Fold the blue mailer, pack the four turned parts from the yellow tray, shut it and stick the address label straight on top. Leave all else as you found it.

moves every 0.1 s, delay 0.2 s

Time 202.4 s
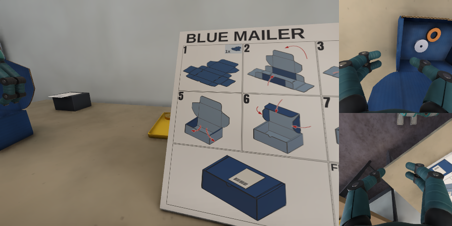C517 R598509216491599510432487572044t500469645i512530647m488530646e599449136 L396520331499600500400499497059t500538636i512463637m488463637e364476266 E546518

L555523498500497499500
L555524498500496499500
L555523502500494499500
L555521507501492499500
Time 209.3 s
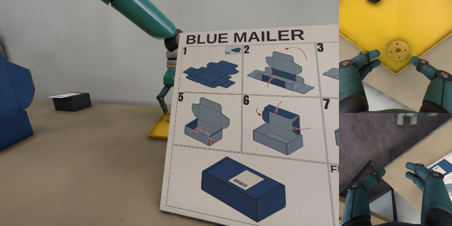C517 R598510216491599510432486572044t500469645i512530647m488530646e599449136 L504537377501600501415501448065t500542641i512460642m488460642e449447336 E546518

hold
hold
L499511498
L499522496
L500522497
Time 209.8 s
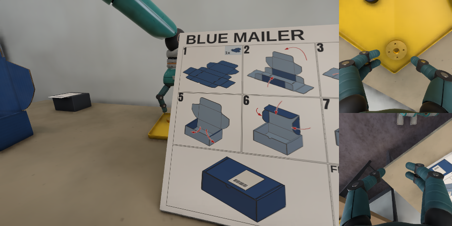C517 R598510216491599510432486572044t500469645i512530647m488530646e599449136 L504537377500600500415500448065t500542641i512460642m488460642e450447336 E546518

L500516499
L500511500
L500508500
L500504500
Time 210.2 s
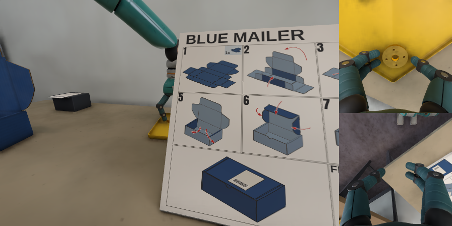C517 R598510216491599510432486572044t500469645i512530647m488530646e599449136 L503546376500600500415500448065t500542641i512460642m488460642e452450337 E546518

hold
Li500499500
hold
Lt500498497i500503494m500504494
L499504500t500495493i500505493m500505493
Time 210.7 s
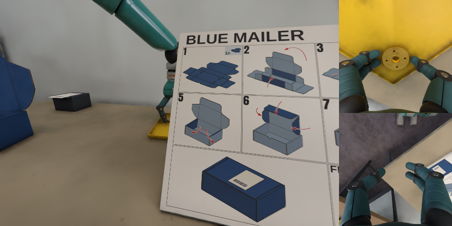C517 R598510216491599510432486572044t500469645i512530647m488530646e599449136 L504547376501600500415501448064t500541641i512460642m488460642e452451337 E546518

L500506500i500505493m500504493
L500506500t500497496i500505494m500504494
L500505500i500505495m500505495
L501505500t500498502i500500501m500501501
